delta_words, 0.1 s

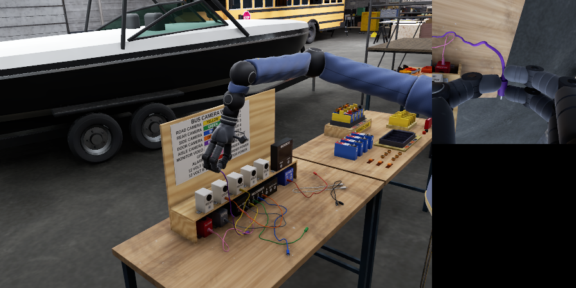R -30 558 1221, -29 94 -15, -51 -29 -81, 3, tips 0 -15 159, 15 9 160, -15 12 161. Base. Camera 1012, -2 35 94, 100 5 0

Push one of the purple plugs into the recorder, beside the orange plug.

R left 13 up 58 near 21 tipnear 1 cw 4 tipleft 1 close 3t500515491i500489494m500486492
